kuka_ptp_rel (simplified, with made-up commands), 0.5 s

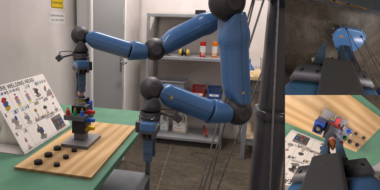R joints -24 54 52 0 -106 166, 658 37 1114, 0 0 -100, -61 79 0, 21. L joints 27 -17 129 0 -112 -27, 291 325 969, 0 0 -100, 0 -100 0, 37. Torso joints 801. Base. Camera 75 1351 1395, 23 -95 -21, -97 -24 3

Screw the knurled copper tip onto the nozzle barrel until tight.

R: PTP_REL {A1 0.00, A2 -0.05, A3 0.11, A4 0.01, A5 -0.06, A6 0.17}
R: GRIP(35.6)
